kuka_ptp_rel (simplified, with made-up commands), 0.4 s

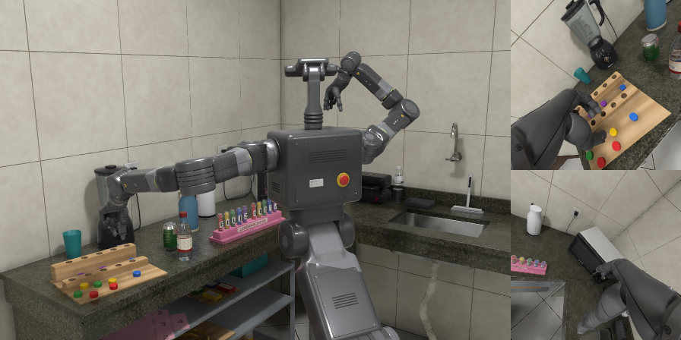R joints 126 63 -72 101 -88 106 -142, 389 -328 540, 0 0 -100, 100 0 0, 96, tips 15 -12 123, 21 106 124, 4 106 125, -13 107 122, -28 104 102. L joints 89 135 -99 107 102 -45 -22, 158 632 181, 1 -1 -100, -98 -22 -1, 34, tips 15 -22 125, 24 -71 126, 6 -71 126, -10 -40 66, -22 -39 60. Torso joints 329. Base. Camera -1383 804 681, 90 -39 -19, -40 -92 -1

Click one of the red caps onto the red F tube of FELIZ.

R: PTP_REL {A1 0.03, A2 -0.06, A3 0.01, A4 -0.10, A5 -0.01, A6 0.03, A7 -0.04}
L: PTP_REL {A1 12.30, A2 -1.83, A3 -10.38, A4 -22.04, A5 8.74, A6 -4.66, A7 -25.07}
L: GRIP(33.8)
